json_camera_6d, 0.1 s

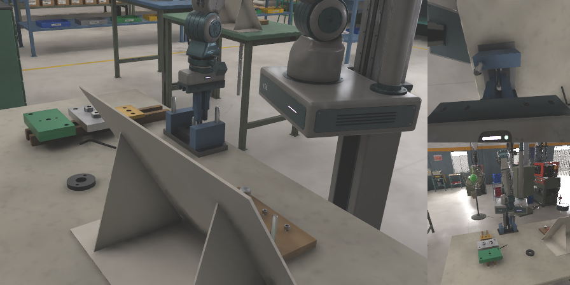R -33 -68 1123, -4 91 40, -82 20 -54, 9. Base. Camera 1294, 3 -91 -40
{"arm": {"position": [-0.033, -0.068, 1.123], "rotation": [0.572, 0.352, -0.741, -0.819, 0.203, -0.537], "gripper": 0.009}, "base": [0.000, 0.000, 0.000]}

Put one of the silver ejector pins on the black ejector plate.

{"arm": {"position": [-0.033, -0.068, 1.123], "rotation": [0.572, 0.351, -0.741, -0.819, 0.202, -0.537], "gripper": 0.024}, "base": [0.000, 0.000, 0.000]}
